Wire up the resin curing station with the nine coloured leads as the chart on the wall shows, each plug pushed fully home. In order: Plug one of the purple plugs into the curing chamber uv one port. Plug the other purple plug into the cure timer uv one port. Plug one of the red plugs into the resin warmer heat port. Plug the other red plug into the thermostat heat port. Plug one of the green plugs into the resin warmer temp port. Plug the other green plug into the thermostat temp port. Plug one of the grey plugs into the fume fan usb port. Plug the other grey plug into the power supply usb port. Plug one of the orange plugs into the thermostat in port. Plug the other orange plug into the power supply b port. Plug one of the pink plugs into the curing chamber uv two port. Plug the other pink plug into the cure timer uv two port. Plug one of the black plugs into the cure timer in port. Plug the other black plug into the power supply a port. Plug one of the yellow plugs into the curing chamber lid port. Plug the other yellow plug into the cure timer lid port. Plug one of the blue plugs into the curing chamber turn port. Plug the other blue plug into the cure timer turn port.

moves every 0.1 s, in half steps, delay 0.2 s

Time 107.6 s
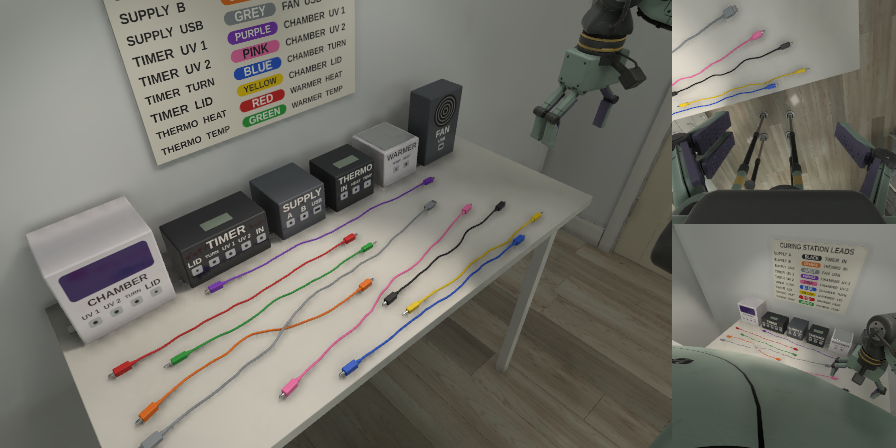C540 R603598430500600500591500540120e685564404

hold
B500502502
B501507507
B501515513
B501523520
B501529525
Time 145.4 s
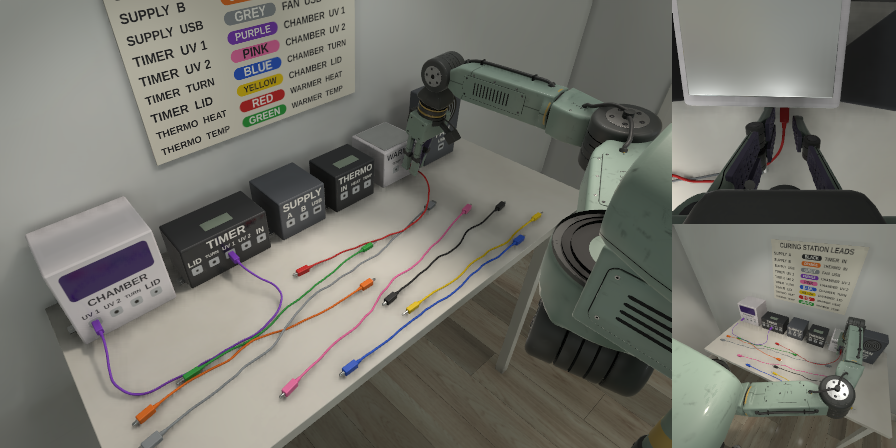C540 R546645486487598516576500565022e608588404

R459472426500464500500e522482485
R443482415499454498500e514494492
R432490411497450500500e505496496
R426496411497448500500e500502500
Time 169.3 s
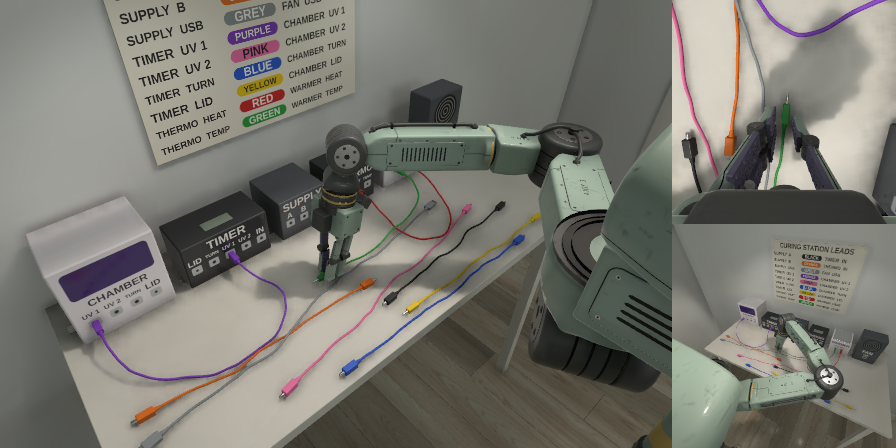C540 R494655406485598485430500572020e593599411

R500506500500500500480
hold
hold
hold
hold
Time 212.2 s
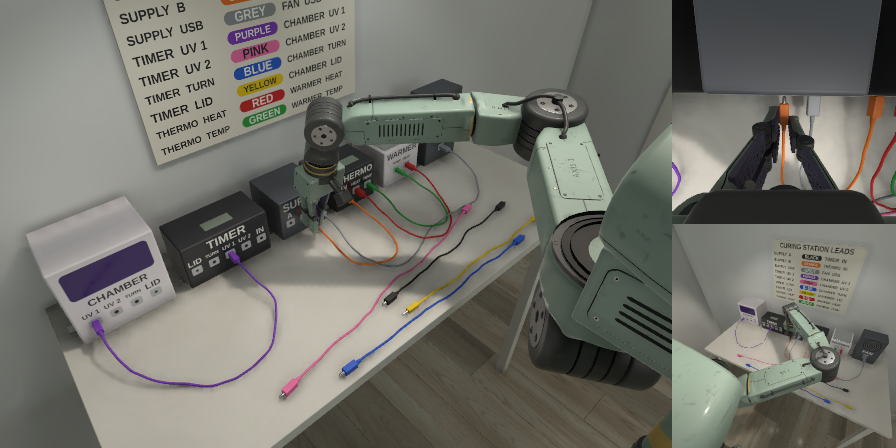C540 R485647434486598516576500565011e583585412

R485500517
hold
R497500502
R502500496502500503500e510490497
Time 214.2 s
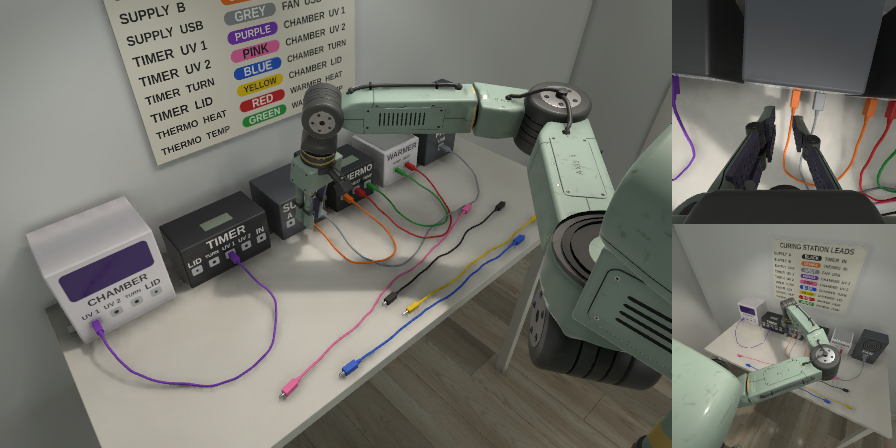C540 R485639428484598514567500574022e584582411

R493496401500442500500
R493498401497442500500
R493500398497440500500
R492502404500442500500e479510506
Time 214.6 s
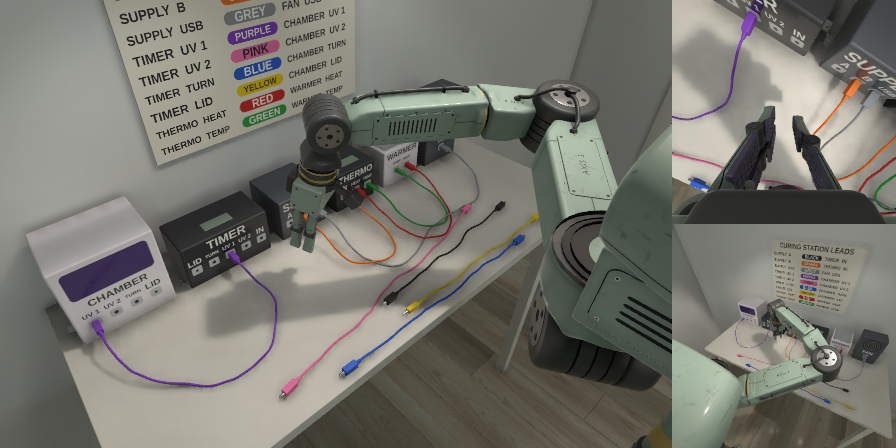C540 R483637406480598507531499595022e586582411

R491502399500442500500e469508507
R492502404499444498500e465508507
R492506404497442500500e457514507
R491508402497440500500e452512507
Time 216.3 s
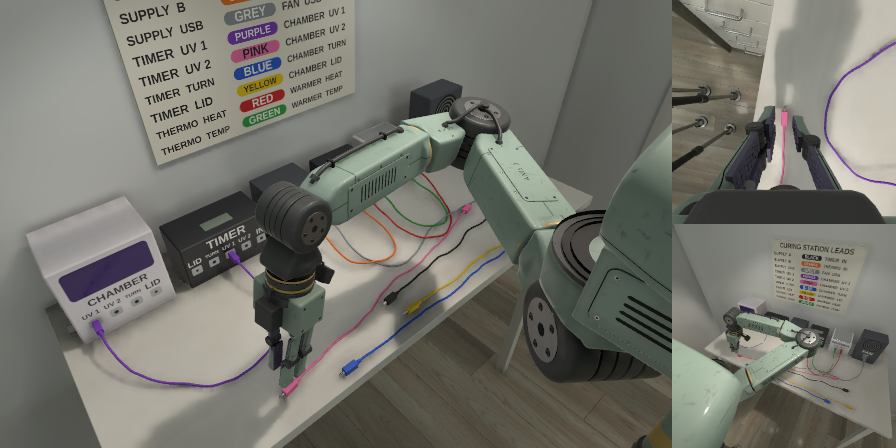C540 R479641343487598484422500562022e554588413

R513556520
R509550511500502500500
R504538502e506510501
R501526502e499502498
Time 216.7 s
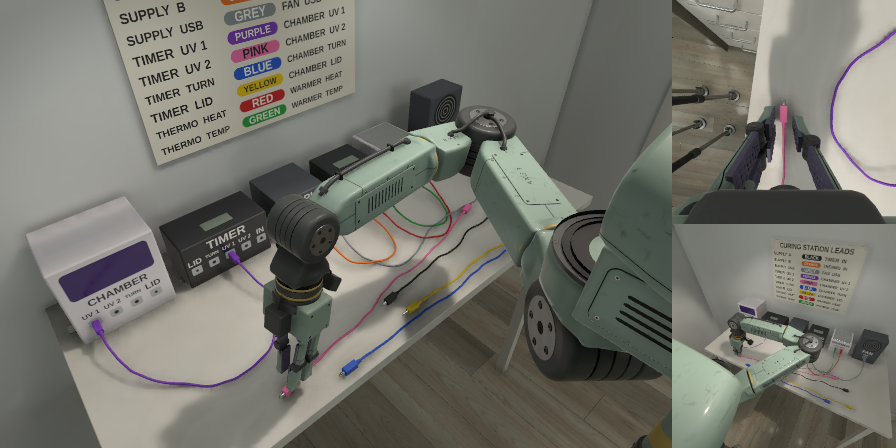C540 R481649346486598484423500564022e559593414

Re500506500
R500506500
hold
hold
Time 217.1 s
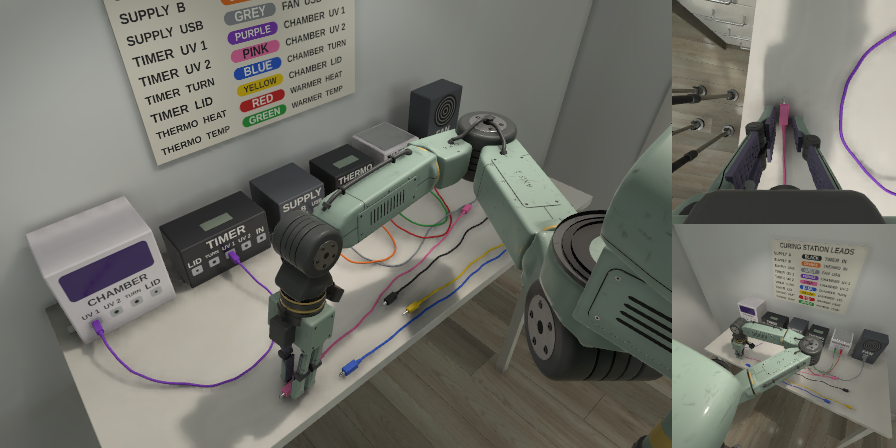C540 R481655346486598484424500564022e559595414

R500506500500500500478
hold
hold
hold
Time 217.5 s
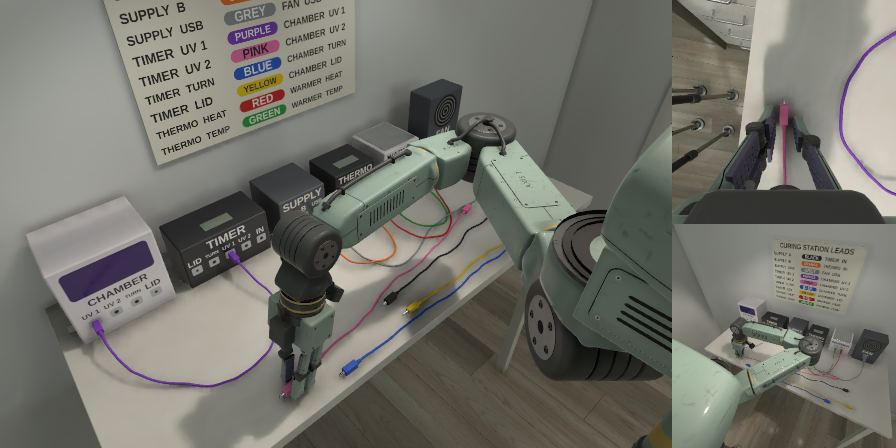C540 R481655346487598484424500564021e559595414

R497504502
hold
hold
hold
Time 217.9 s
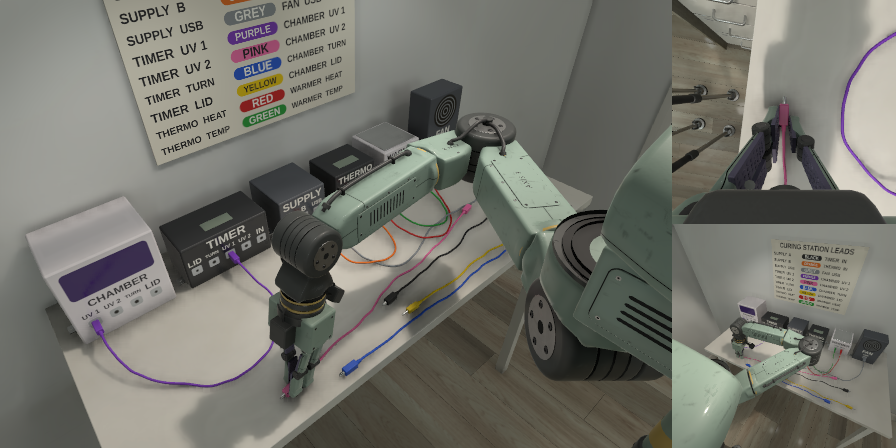C540 R482655346487598484424500564011e559595414

R494488502500502500500
R490458503500506500500
R471436508500520500500e481460495
R444434517500542500500e461452490
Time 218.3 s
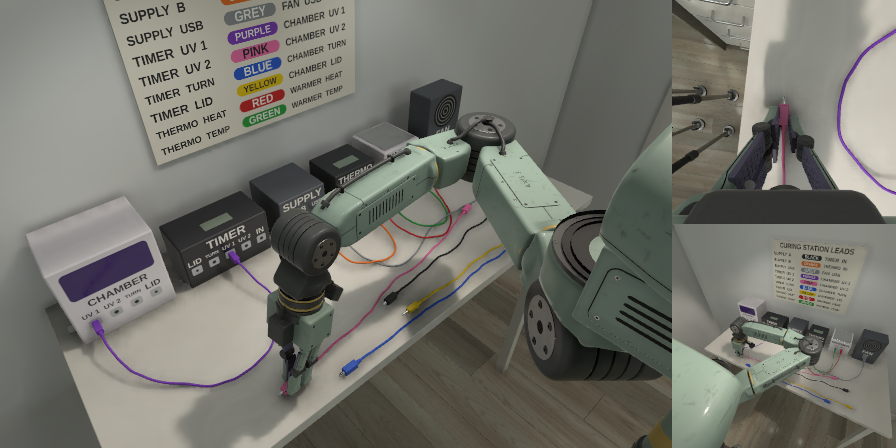C540 R481653347487598484424500565011e559595414

R422448521500556500500e450454489
R415466522500558500500e446460487
R413476523501560502500
R415486522501562502500
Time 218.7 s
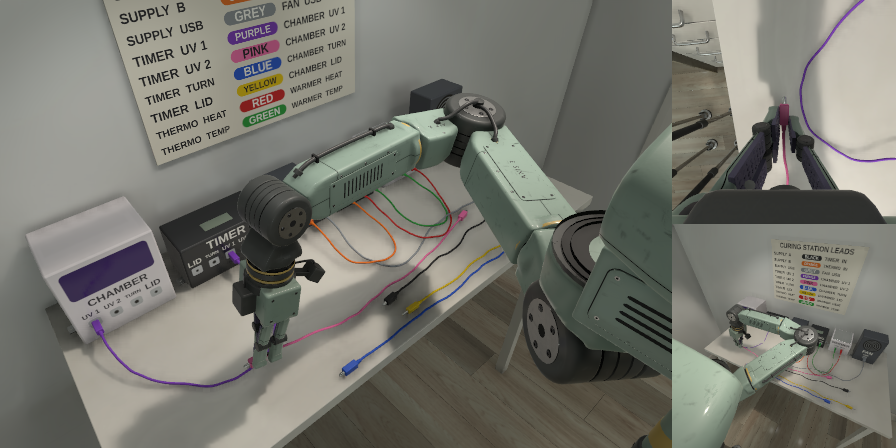C540 R468641350483598489448501586011e552586412

R413490523501564502500
R413494523501562502500e435478473
R416498523501560502500e438478470
R415502522501560502500
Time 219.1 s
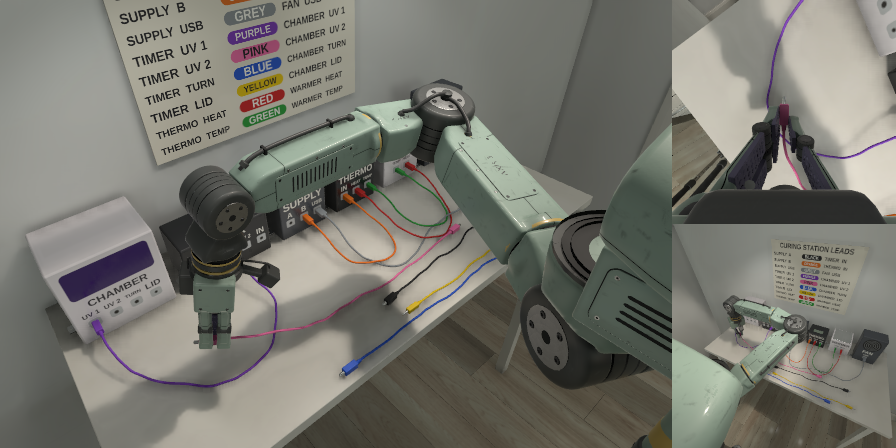C540 R450638355480598498492500600011e538580408

R413504523500562503500
R413508523501562502500
R413514523501562502500e427502453
R412520521501560502500e425506447
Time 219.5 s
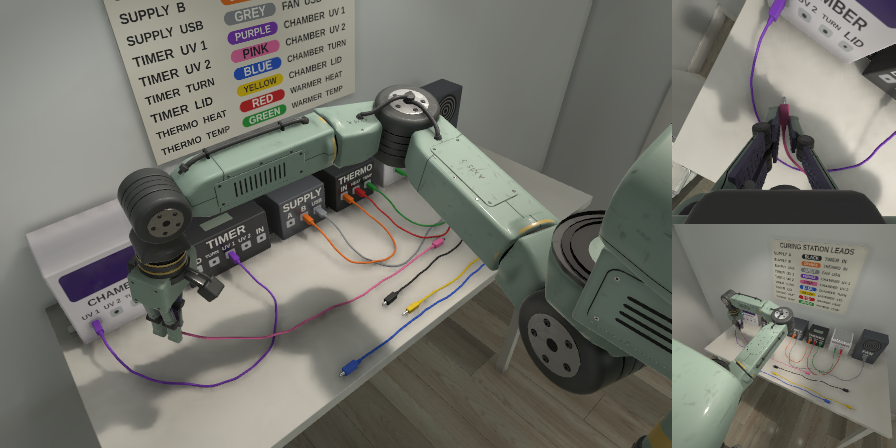C540 R431638360481598507536500593011e524577400

R421530522501552502500e432516450
R433542525501542502500e443528458
R457538519501526502500e466524473
R482520509501512502500
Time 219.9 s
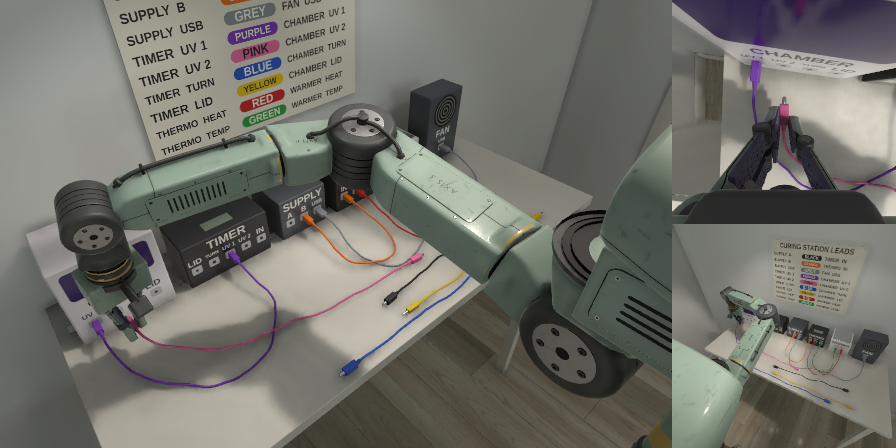C540 R414643364486598514571500571011e508579389

R497506502
hold
hold
hold
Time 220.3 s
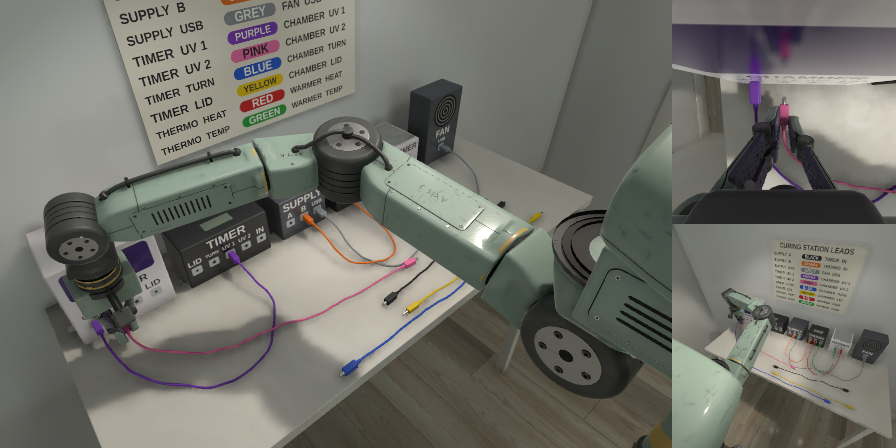C540 R410647366487598516576500565011e503582386

R490500510
R482500522
R480500523
R484500518501500502500
R485500517502500503500
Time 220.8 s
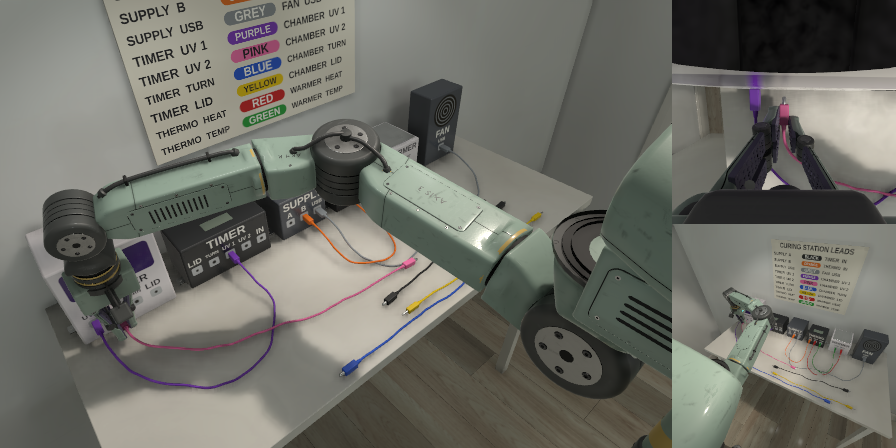C540 R408647368487598516576500565011e502583385

R483500521
R485500520
R492500512
R497500505
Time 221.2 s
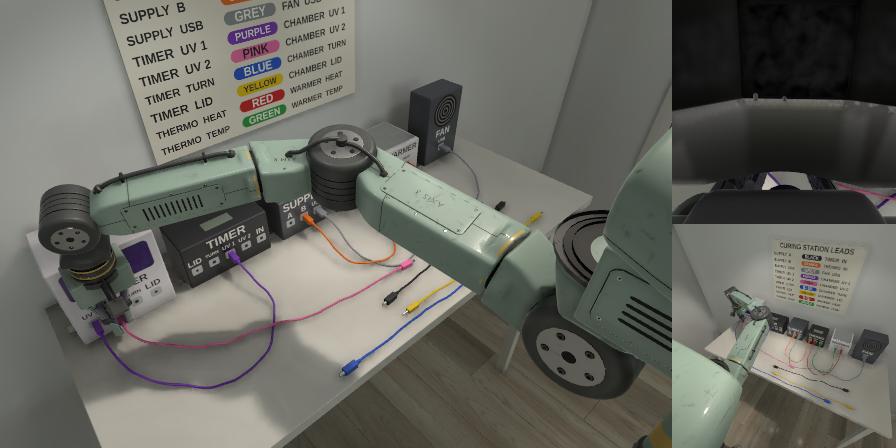C540 R405647371487598516576500565011e501584384

R502500499502500503500
R503500498501500502500
R503500498500500500500
hold
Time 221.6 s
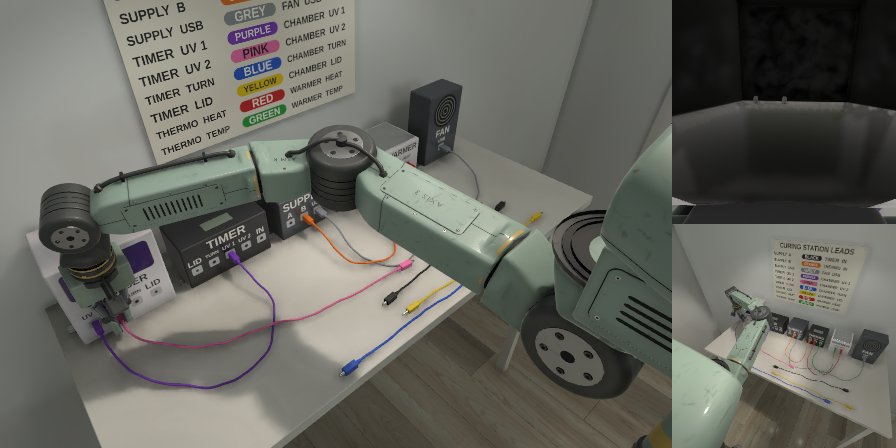C540 R405647371486598516576500565011e501584384

hold
R502500499500500500511
hold
hold
hold
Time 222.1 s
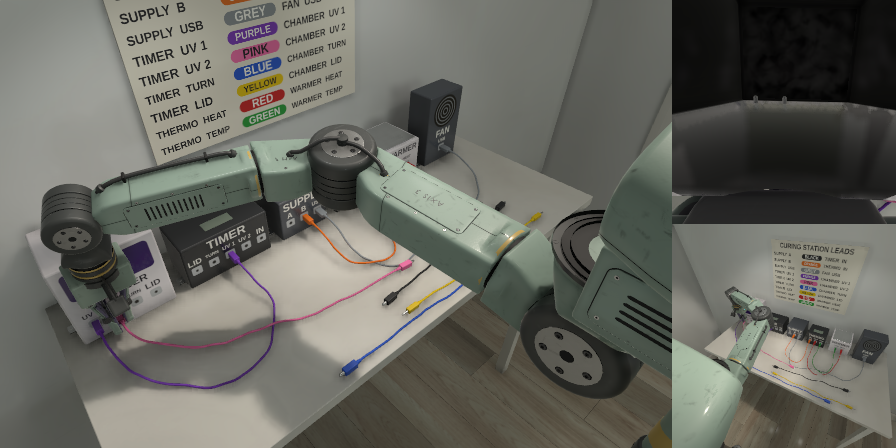C540 R406647371486598516576500565014e501584384

hold
hold
R502490499
R503470498e500480497
R522460503500508500500e517466509
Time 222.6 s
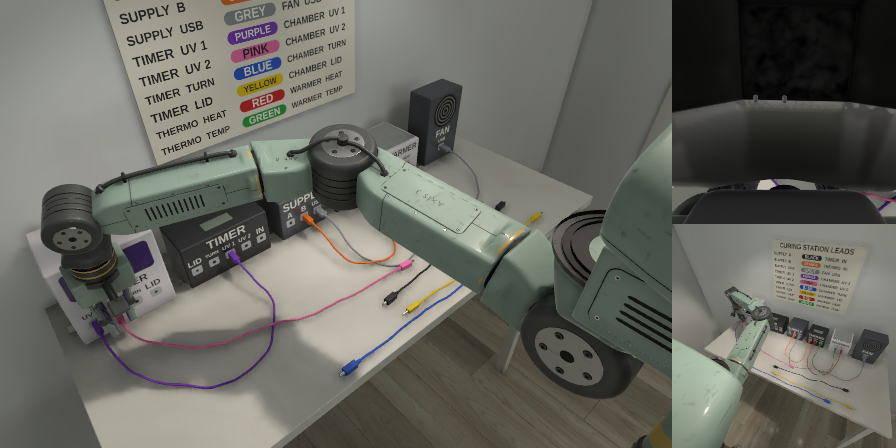C540 R406647371486598516576500565022e501584384

R558462512499520498500
R590474526499530498500
R606484533500538500500e579470557
R613490535500542500500e584472553
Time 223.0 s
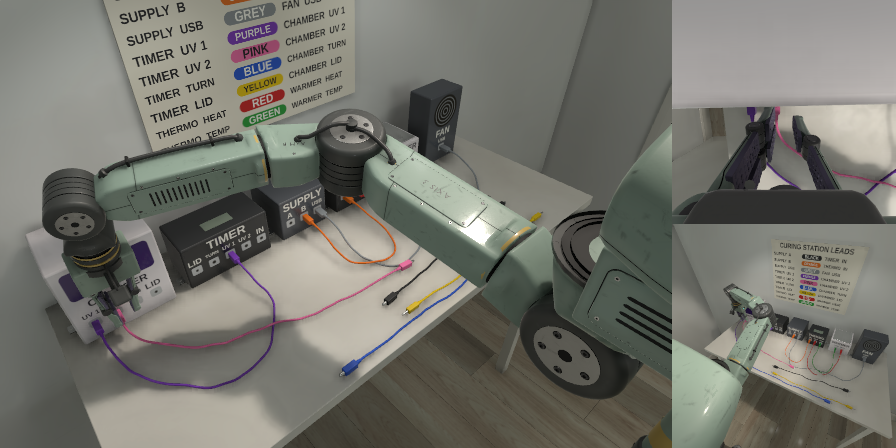C540 R411640371487598517580500560022e506579387

R616494536499542498500e586474547
R617496537498544497500e589476541
R613496535498544497500e586478534
R612498538499544498500e591480530
